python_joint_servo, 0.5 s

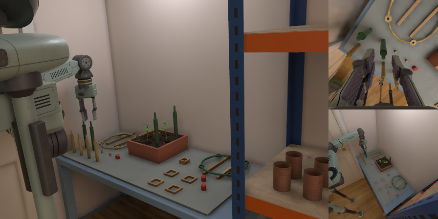R joints -75 102 78 88 78 102 137, 695 267 176, 0 -1 -100, 47 -88 0, 32. Torso joints 618. Base. Camera -314 -734 543, 83 50 -25, 50 -87 -7
arm.servo_j([-1.314, 1.783, 1.362, 1.542, 1.354, 1.780, 2.383])
arm.gripper.move(0.032)
torso.move(0.618)
base.move(0.000, 0.000, 0.000)

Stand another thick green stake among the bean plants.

arm.servo_j([-1.330, 1.717, 1.421, 1.601, 1.414, 1.713, 2.364])
